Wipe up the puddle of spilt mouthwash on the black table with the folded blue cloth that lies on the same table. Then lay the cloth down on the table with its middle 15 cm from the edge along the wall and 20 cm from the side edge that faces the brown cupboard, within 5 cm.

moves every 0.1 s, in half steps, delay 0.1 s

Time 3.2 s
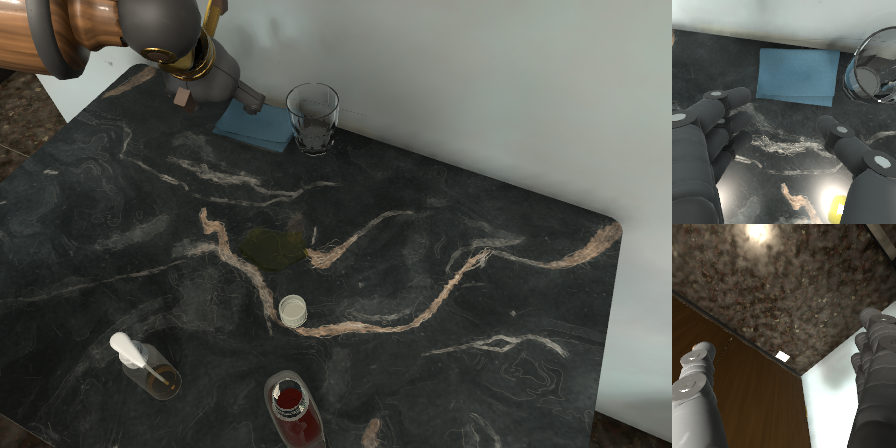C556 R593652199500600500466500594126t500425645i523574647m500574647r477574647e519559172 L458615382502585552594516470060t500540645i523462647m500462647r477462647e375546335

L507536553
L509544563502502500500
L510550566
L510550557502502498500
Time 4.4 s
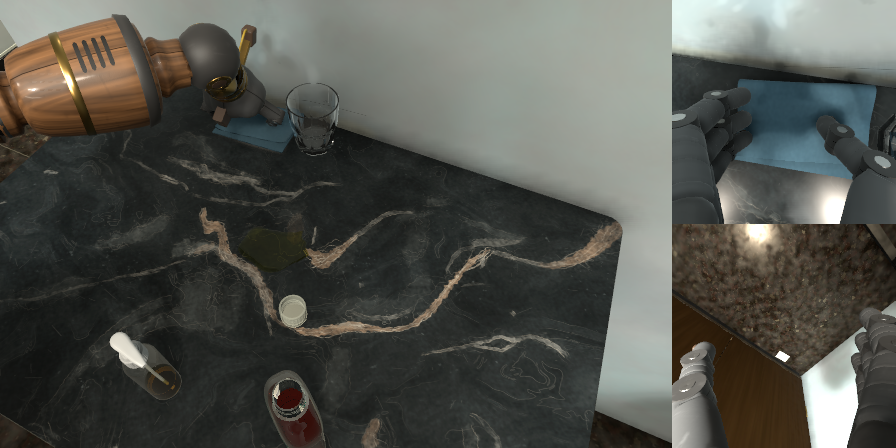C556 R593652199500600500466500594126t500425645i523574647m500574647r477574647e519559172 L461639401503585552594516469060t500540645i523462647m500462647r477462647e390574323

hold
L500502500
Lt500496500i500504500m500504500r500504500
L500504500t500495500i500505500m500505500r500505500
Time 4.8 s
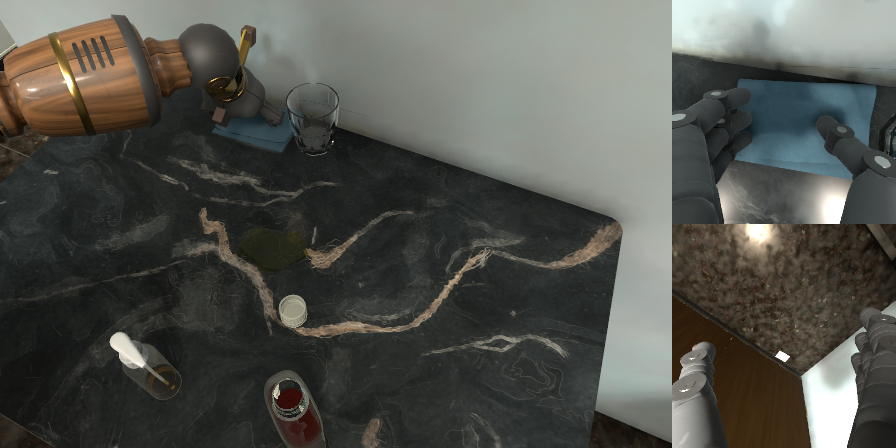C556 R593652199500600500466500594126t500425645i523574647m500574647r477574647e519559172 L461639401503585552594516469060t500540645i523462647m500462647r477462647e390574323

L500506502t500495500i500505500m500505500r500505500
Lt500495500i500505500m500505500r500505500
L498504500t500495500i500505500m500505500r500505500
Lt500495500i500505500m500505500r500505500
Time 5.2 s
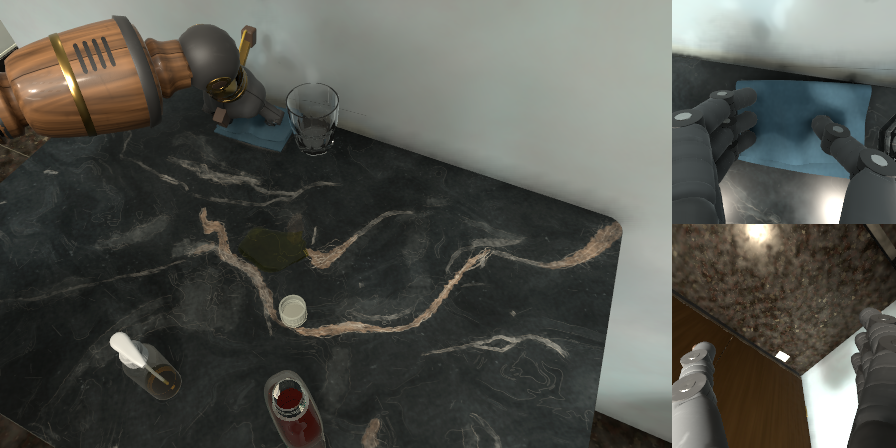C556 R593652199500600500466500594126t500425645i523574647m500574647r477574647e519559172 L461640401503585552594516469049t500535645i523468647m500468647r477466647e390574323

Lt500495500i500505500m500505500r500505500
L500502500t500495500i500505500m500505500r500505500
L500502500t500495500i500505500m500505500r500505500
Lt500495500i500505500m500505500r500505500
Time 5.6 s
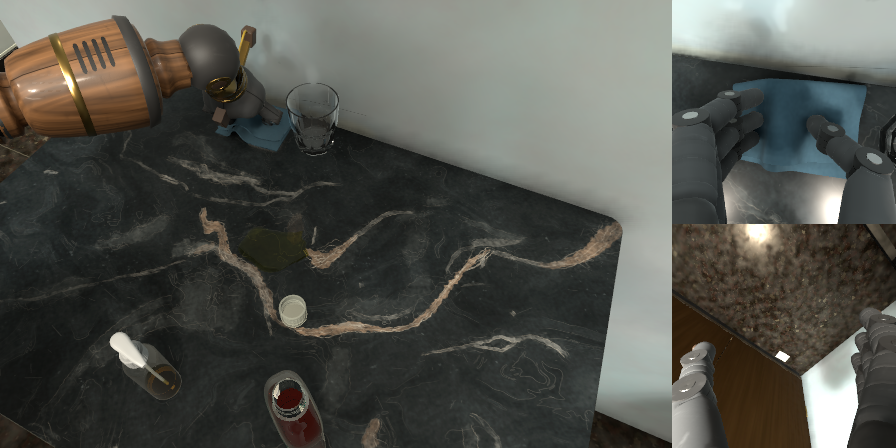C556 R593652199500600500466500594126t500425645i523574647m500574647r477574647e519559172 L461640401502585552594517469038t500530645i523474647m500474647r477470647e390574323

L500502500t500495500i500505500m500505500r500506500
Lt500495500i500505500m500505500
Lt500495500i500505500m500505500r500506500
L500502500t500495500i500505500m500505500r500506500
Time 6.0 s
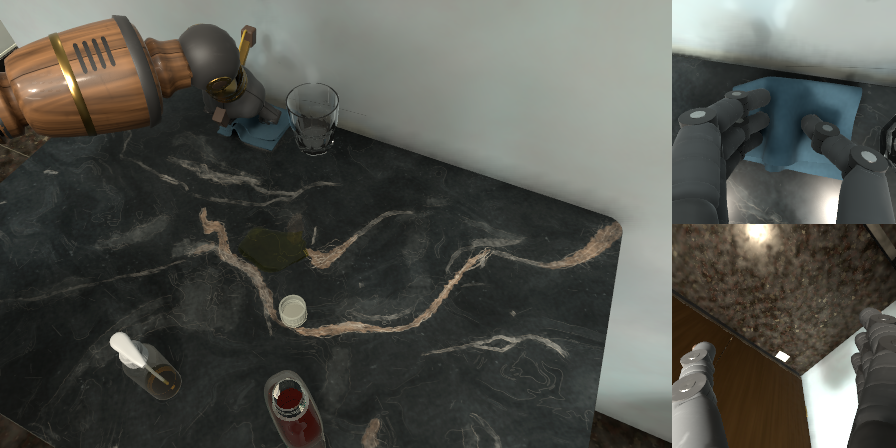C556 R593652199500600500466500594126t500425645i523574647m500574647r477574647e519559172 L461640401502585552594517469027t500525645i523480647m500480647r477473647e390574323

L500500500t500495500i500505500m500505500r500506500
Lt500495500i500505500m500506500r500506500
Lt500495500i500505500m500506500r500507500
Lt500495500i500506500m500506500
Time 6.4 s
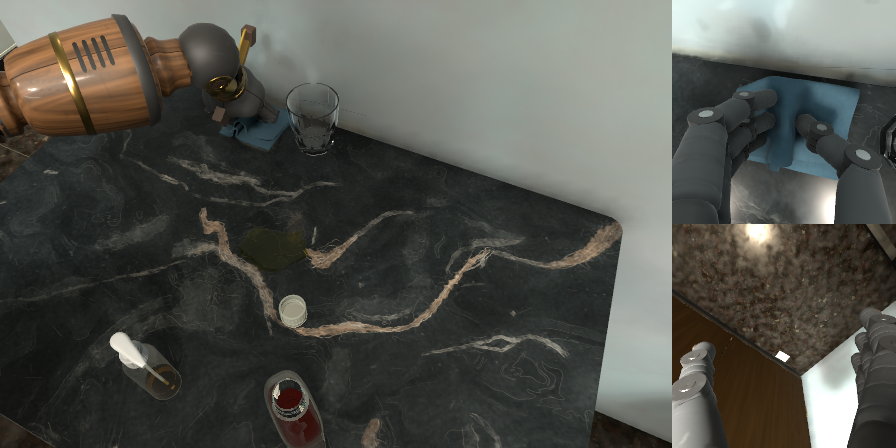C556 R593652199500600500466500594126t500425645i523574647m500574647r477574647e519559172 L461639401502585552594517469018t500520645i523485647m500485647r477477647e390574323

Lt500495500i500506500m500506500r500507499
Lt500495500i500506500m500506500r500507499
Lt500495500i500506500m500506500r500507500
Lt500494500i500506500m500507500r500506500
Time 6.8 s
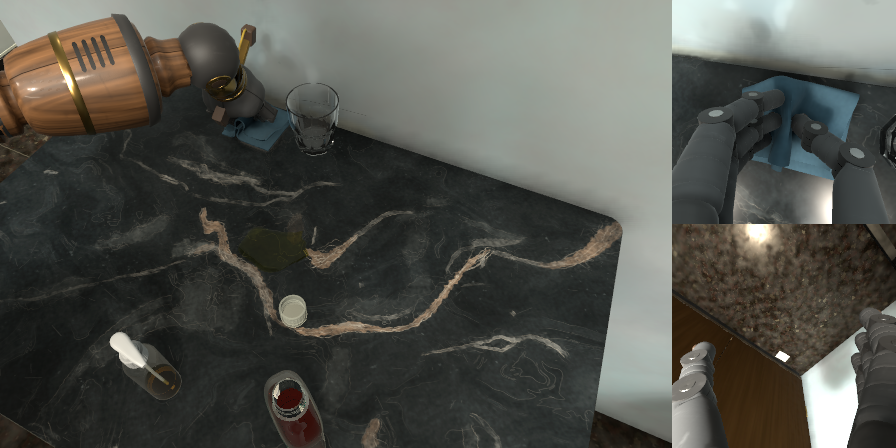C556 R593652199500600500466500594126t500425645i523574647m500574647r477574647e519559172 L461639401502585552594517469006t500515645i523492647m500491648r477482647e390574323

Lt500494500i500506500m500508499r500506500
Lt500495499i500506499m500506498r500507499
Lt500498498m500504497r500507499
Lt500490496i500503498m500510496r500505498
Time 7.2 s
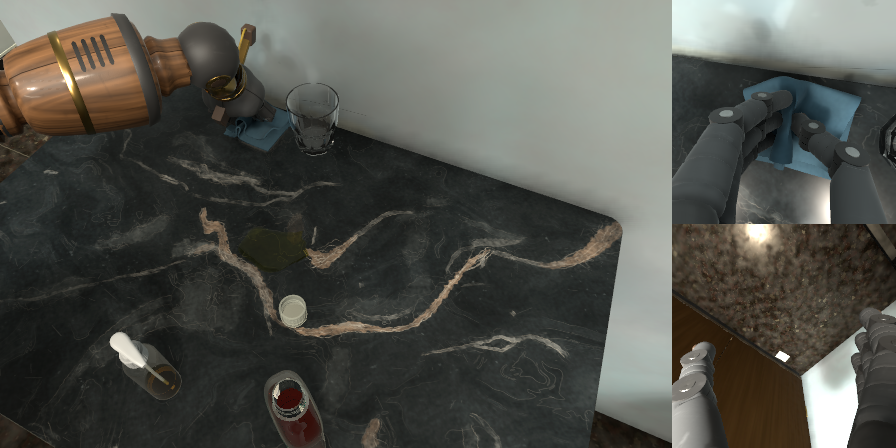C556 R593652199500600500466500594126t500425645i523574647m500574647r477574647e519559172 L461639401502585553594517469004t500514647i523499647m500492649r477486647e390574323

Lt500480490i500507496m500515493r500509496
Lt500471484i500512494m500520491r500513494
L500500498t500470482i500511494m500522490r500513494
L499480496t500472483r500509496
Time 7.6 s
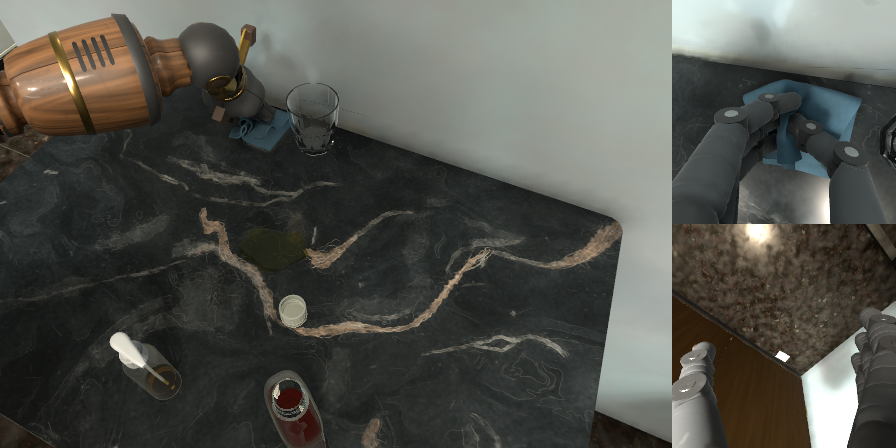C556 R593652199500600500466500594126t500425645i523574647m500574647r477574647e519559172 L461639401502585552594517469002t500510645i523505643m500491649r477493644e390574323

L497456495i500503498
L496438489498502500500t500474484r500505498
L497430477496502501500
L500440451489508504500
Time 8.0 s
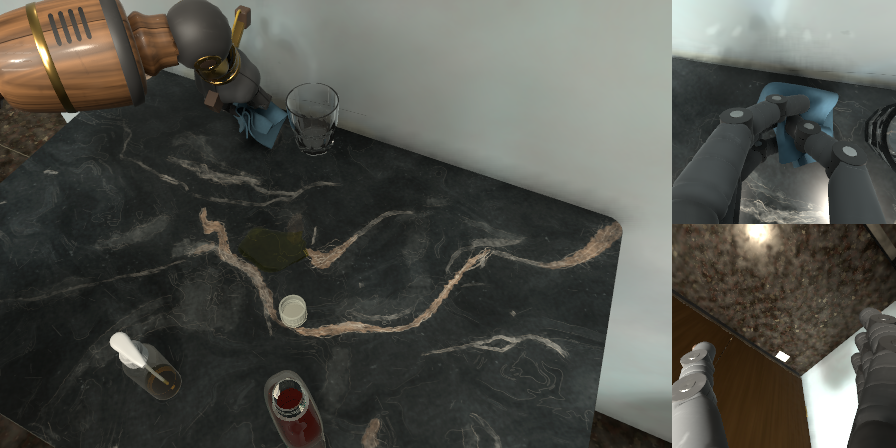C556 R593652199500600500466500594126t500425645i523574647m500574647r477574647e519559172 L460629399503586552593516468001t500508645i523512640m500489649r477497643e386568327

L504460425480512506500
L505480409474516507500
L507494399472518506500
L508502395470520506500
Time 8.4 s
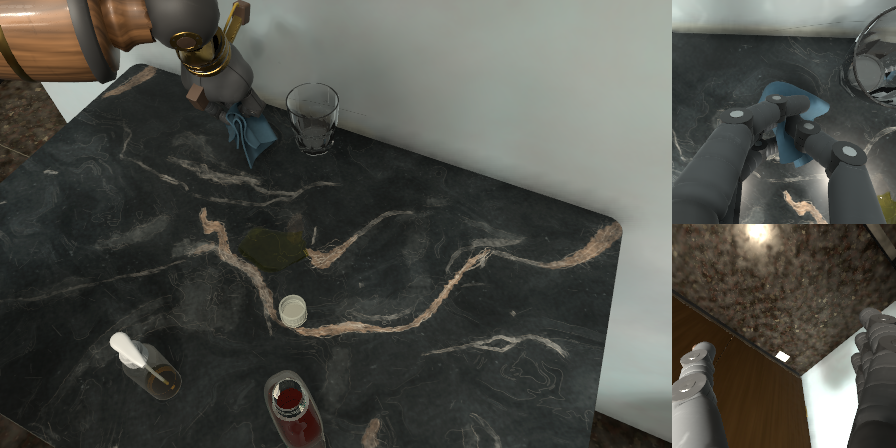C556 R593652199500600500466500594126t500425645i523574647m500574647r477574647e519559172 L461622382503592539589515457001t500508645i523512640m500489649r477497643e379557332

L506504395468520505500
L508504397471520504500
L508504404473520502500
L506502424477516501500
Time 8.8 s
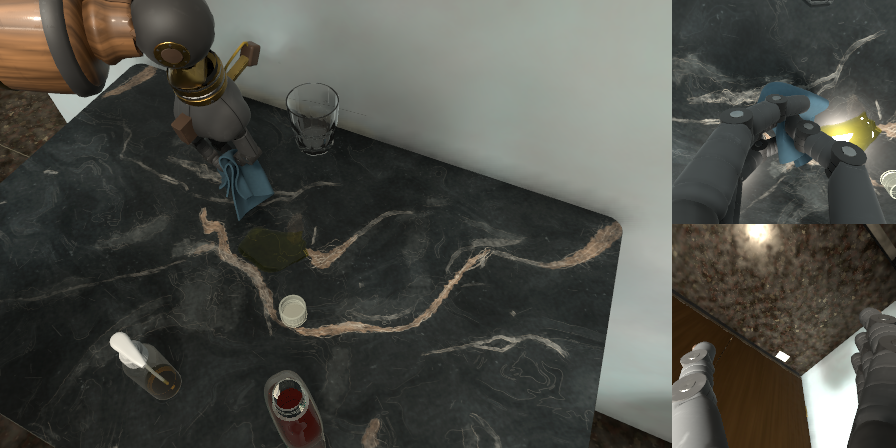C556 R593652199500600500466500594126t500425645i523574647m500574647r477574647e519559172 L463623359504598518581507442001t500508644i523512639m500489649r477498643e377555332

L504500446482510500500m500525489
L502500470490506500500
hold
hold
